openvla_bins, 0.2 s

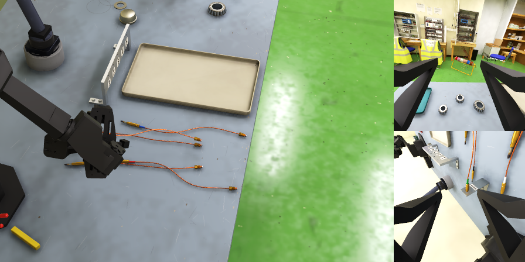R -223 -3 1424, -28 -29 92, -12 96 26, 55. L -5 -646 1815, 96 22 -18, -28 67 -69, 66. Camera 1169, 2 -68 -74

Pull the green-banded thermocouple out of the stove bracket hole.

128 128 130 128 128 128 213 128 128 128 128 128 128 255
